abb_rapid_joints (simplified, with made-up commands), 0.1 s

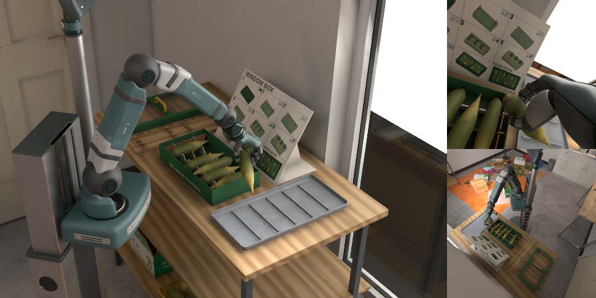R joints -46 20 116 13 21, 405 398 1003, -20 11 -97, 87 49 -12, 33, tips 16 21 124, 23 69 125, 6 70 125. Torso joints 655. Base. Camera 772 -1388 2199, -20 82 -54, 97 24 0
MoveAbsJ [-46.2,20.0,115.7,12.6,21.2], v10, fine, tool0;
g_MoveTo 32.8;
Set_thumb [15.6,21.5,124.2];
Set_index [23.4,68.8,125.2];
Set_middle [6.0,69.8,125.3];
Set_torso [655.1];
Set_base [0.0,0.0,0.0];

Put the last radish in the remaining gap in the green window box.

MoveAbsJ [-52.4,19.7,110.8,23.3,40.5], v500, fine, tool0;
g_MoveTo 18.1;
Set_thumb [18.1,50.1,115.2];
Set_index [22.0,56.1,122.0];
Set_middle [5.5,55.1,119.9];
Set_base [0.2,0.0,0.0];
